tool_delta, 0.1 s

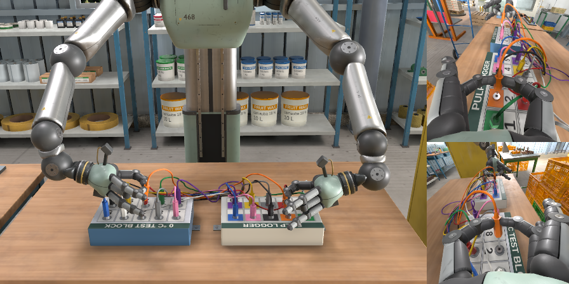R -179 525 974, 96 27 -5, -6 0 -100, 7, tips 0 -14 129, 23 83 143, 0 10 131, -23 81 144. L 171 564 968, -96 28 -1, -2 -3 100, 7, tips 0 15 128, 23 -83 144, 0 -10 131, -23 -83 144. Base. Camera 671, -1 38 92, 100 2 0

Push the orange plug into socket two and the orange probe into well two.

R494499500500500500493t500521483i500496502m500467471r500499500 L494500500500500500493t500489494i500496497m500518489r500495497 B500500500
